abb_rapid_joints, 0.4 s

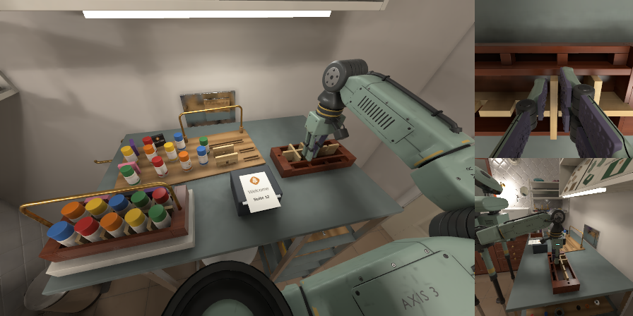R joints 90 106 -75 95 108 -103 6, 611 -318 60, 0 0 -100, -7 100 0, 15. Torso joints 618. Base. Head -8 43. Camera 238 -11 420, 72 -10 -68, -13 -99 0
MoveAbsJ [89.7,106.1,-74.7,95.0,107.9,-103.0,5.8], vmax, fine, tool0;
g_MoveTo 14.8;
Set_torso [618.1];
Set_base [0.0,0.0,0.0];
Set_head [-7.7,43.1];

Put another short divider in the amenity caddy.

MoveAbsJ [89.5,106.6,-74.0,94.4,108.4,-103.7,5.7], vmax, fine, tool0;
g_MoveTo 15.3;
Set_base [0.0,-0.1,0.0];
